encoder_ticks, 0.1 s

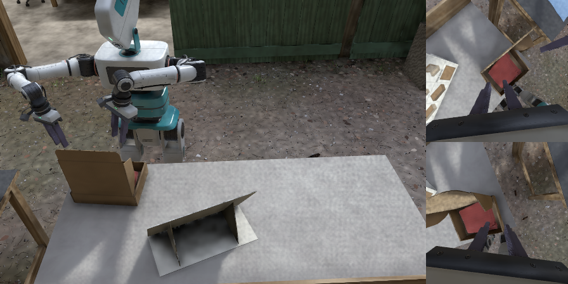R joints 102 56 -86 103 -76 95 74, 455 -246 1074, 4 14 -99, -43 -89 -14, 43. L joints 117 22 -96 76 -60 88 24, 507 46 1171, 4 -25 -97, -52 -83 20, 34. Torso joints 400. Base. Camera 1496 523 2045, -74 -8 -66, -8 100 -2
3207,2684,1069,3217,1178,3124,2892,43,3382,2299,960,2910,1365,3044,2325,34,400,0,0,2048

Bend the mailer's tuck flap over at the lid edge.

3188,2706,1062,3241,1177,3101,2974,43,3359,2310,989,2910,1361,3014,2237,34,400,0,0,2048
